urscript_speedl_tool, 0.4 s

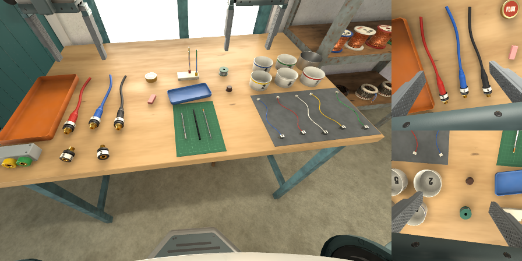R 171 284 572, 0 100 0, -100 0 -6, 128. L -348 279 500, 0 100 0, 100 0 6, 123. Camera 452, 0 79 61, 100 0 0

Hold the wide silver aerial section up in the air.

speedl(in_tool([0.000, 0.000, 0.000, 0.00, 0.00, 0.00]), a=5) # right
rq_move(0) # right
speedl(in_tool([-0.064, 0.133, 0.021, 0.00, -0.01, 0.44]), a=5) # left
rq_move(69) # left
